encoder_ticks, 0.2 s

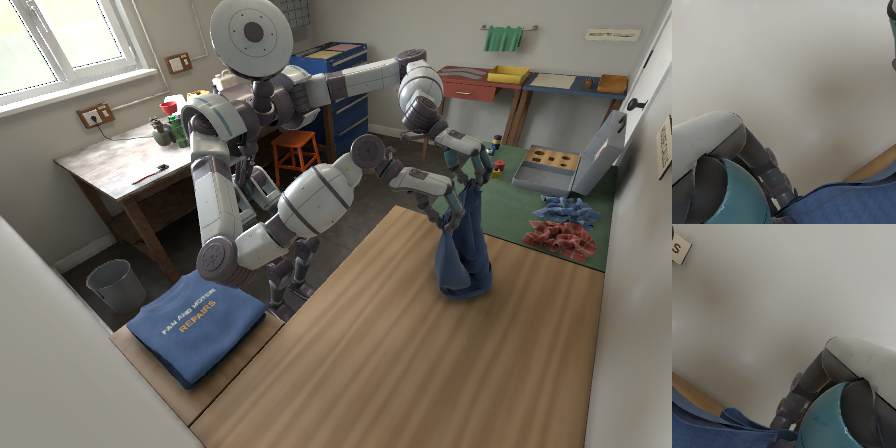R joints 93 37 -49 110 27 -79 48, 855 -109 288, 42 4 -91, 90 8 42, 2, tips 22 49 151, 30 71 153, 6 71 153. L joints 131 45 -99 111 37 -61 78, 852 97 287, 42 -5 -91, -90 9 -42, 5, tips 22 -48 151, 30 -72 153, 6 -74 154. Torso joints 398. Base. Camera 1037 -730 797, -51 59 -63, 80 60 -8
3101,2466,1495,3305,2352,1153,2599,2,22,49,151,30,71,153,6,71,153,3541,2558,924,3307,2471,1352,2938,5,22,-48,151,30,-72,153,6,-74,154,398,0,0,2048

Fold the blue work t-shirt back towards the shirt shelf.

3102,2467,1495,3305,2353,1153,2599,0,23,56,149,29,65,151,6,70,152,3541,2557,924,3307,2472,1352,2938,0,23,-56,149,30,-67,152,6,-71,153,398,0,0,2048
